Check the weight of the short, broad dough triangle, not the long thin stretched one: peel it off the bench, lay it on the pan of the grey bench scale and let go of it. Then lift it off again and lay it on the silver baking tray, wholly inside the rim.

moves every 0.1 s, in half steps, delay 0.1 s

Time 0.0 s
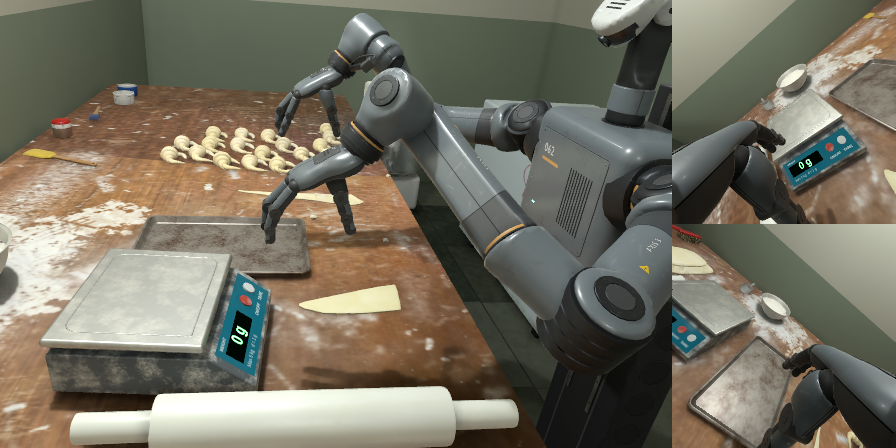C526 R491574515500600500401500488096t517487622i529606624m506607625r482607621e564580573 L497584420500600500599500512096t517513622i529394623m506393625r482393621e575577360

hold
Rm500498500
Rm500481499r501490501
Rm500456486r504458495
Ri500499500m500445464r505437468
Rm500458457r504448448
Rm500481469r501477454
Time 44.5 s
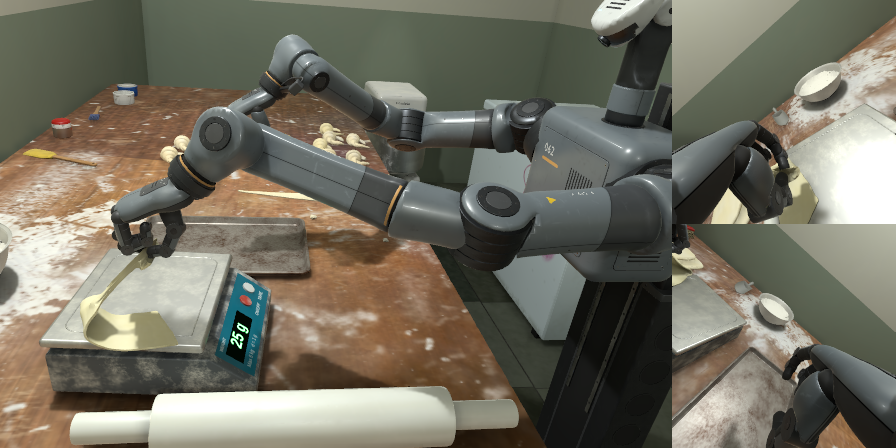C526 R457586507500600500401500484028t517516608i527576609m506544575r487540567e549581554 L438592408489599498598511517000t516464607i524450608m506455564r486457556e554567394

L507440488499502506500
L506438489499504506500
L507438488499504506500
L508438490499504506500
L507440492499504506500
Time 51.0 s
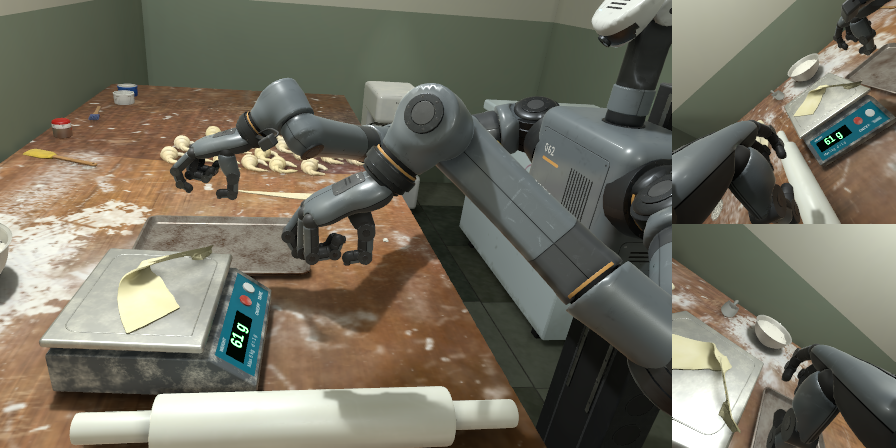C526 R446593457478598502403478508024t517518608i526574609m506544575r487540567e541580515 L507581387500600500599500511020t517479608i526429609m506456575r487460566e599577345

R482534454500510509500e501492448 L519498478
R484524464501508507500 L506498494
R490514481
R498506495499500502500
R502500501
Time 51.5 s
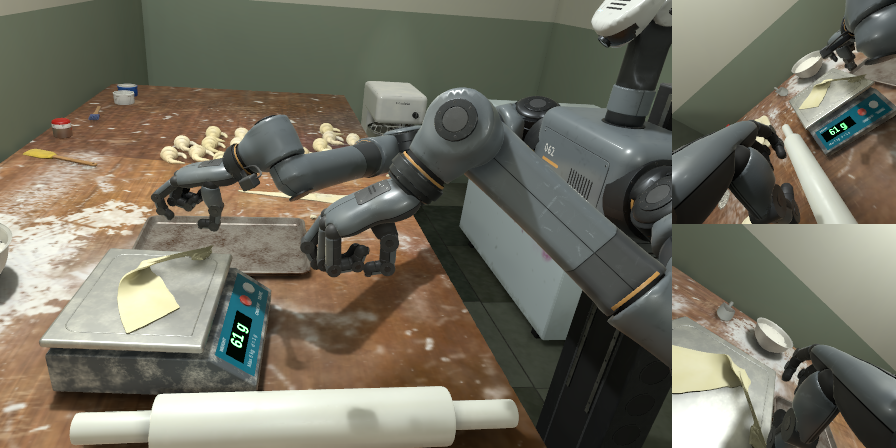C526 R442600447473596504405473514024t517518608i526574609m506544575r487540567e542579506 L510581383499600500599501511020t517479608i526429609m506456575r487460566e603577343

hold
hold
R502504501499506497500
R504508500498510495500
R507510499499514493500
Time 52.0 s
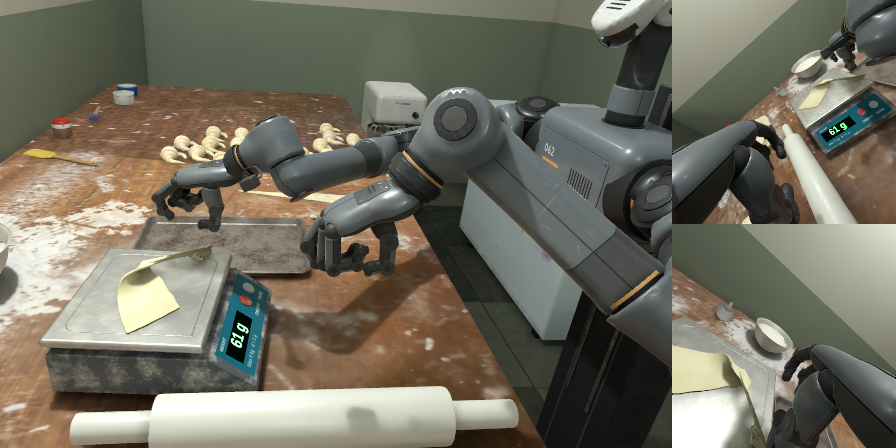C526 R442601448474597504405474516024t517518608i526574609m506544575r487540567e542579505 L510581383500600500599500511020t517479608i526429609m506456575r487460566e603577343

R508512502499518490500
R510514503497518489500
R510514503497518489500
R510514503498518492500
R510514503498518492500
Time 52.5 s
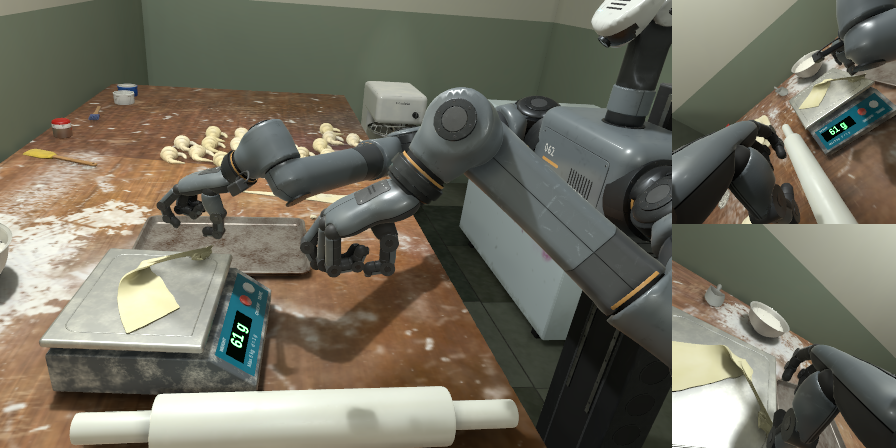C526 R445604448484599505407483532024t517518608i526574609m506544575r487540567e544577497 L510581383500600500599500512020t517479608i526429609m506456575r487460566e603577343

R509516505496518491500
R508516502496518491500
R510522503496518491500
R508526502496516491500
R506536501498514492500e520482459
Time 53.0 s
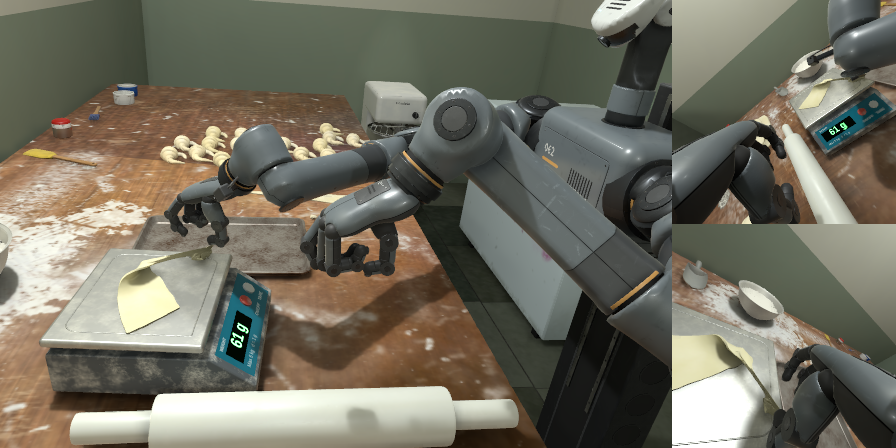C526 R448611449494600503413493549024t517518608i526574609m506544575r487540567e547573488 L510581383500600500599500512020t517479608i526429609m506456575r487460566e603577343

R504540500498512495500e521482457
R502534501496508498500e511492476
R500526500e499496497
R498518504500502500500e495498504
Re496496503
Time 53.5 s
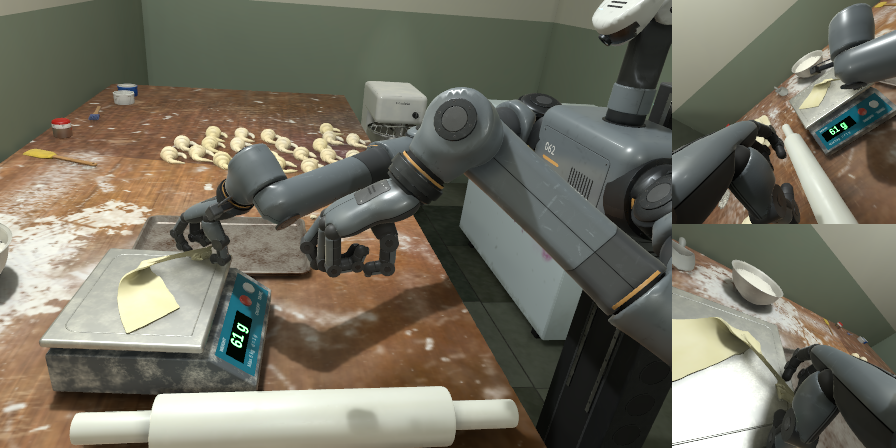C526 R448619449497600502416496554024t517518608i526574609m506544575r487540567e549571483 L510581383500600500599500512020t517479608i526429609m506456575r487460566e603577343

R500500500
hold
R503500499t500503500i500497500
R502498496t500505500i499495500
R500496496i499495500e497486496
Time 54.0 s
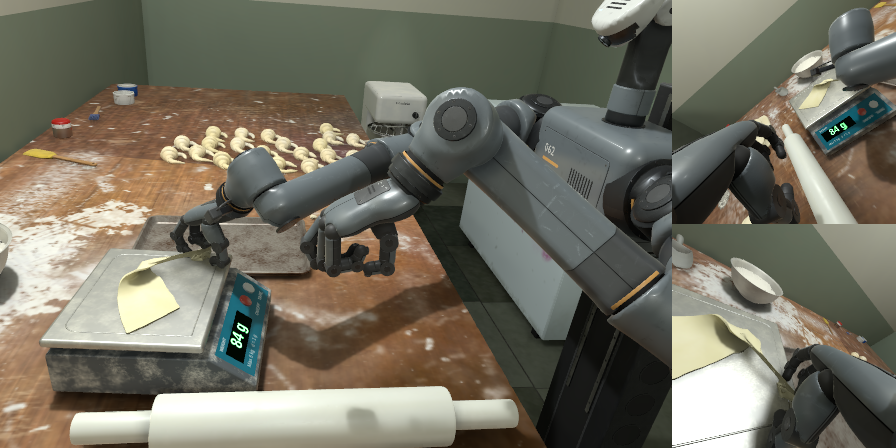C526 R448619449497600502416496555022t517520608i526572609m506544575r487540567e549570483 L510581383500600500599500511020t517479608i526429609m506456575r487460566e603577343

R498494495t500503500i499495500e493472505
R499494502t500502500i499494500e491466511 Le498500499
Rt500502500i499494500e491476509
Rt500502500i499494500
Rt500503500i499494500
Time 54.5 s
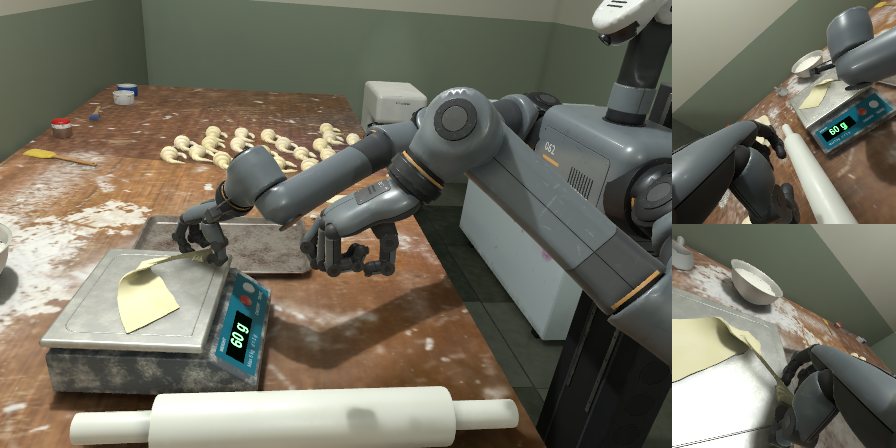C526 R448619449497600502416496555013t517525608i525563610m506544575r487540567e548565485 L510581383500600500599500512020t517479608i526429609m506456575r487460566e603577343

Rt500504500i499494500
Rt500504500i500494499
Rt500504500i499494499
Rt500504500i500494500
R499500502t500504500i500495500
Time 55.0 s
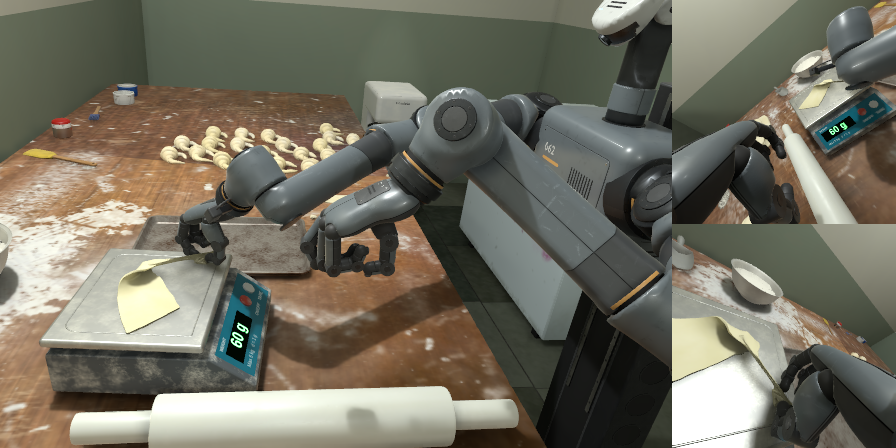C526 R448619449497600502416496555003t517530608i525554609m506544575r487540567e548565485 L510581383500600500599500511020t517479608i526429609m506456575r487460566e603577343

Rt500505499i500495499
Rt500506499i499494498
Rt501503498i500497498
Rt501506497i500494496m500499498r500500498
Rt501509496i499492494m500500497r500500497
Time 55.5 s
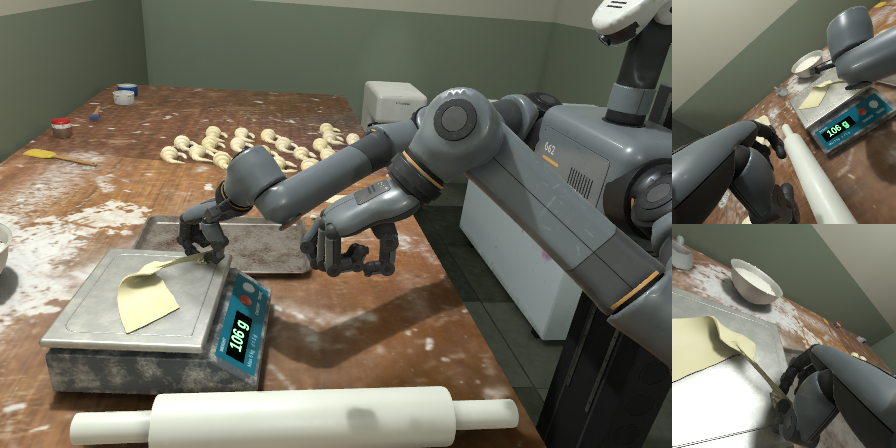C526 R448619449497600502416496555000t517532608i524552610m506544575r487540567e548565484 L510581383500600500599500511020t517479608i526429609m506456575r487460566e603577343

Rt501510496i499491494
Rm500500497r500500497
Rm500500497r500500497
Rm500500497r500500497
Rm500500497r500500497
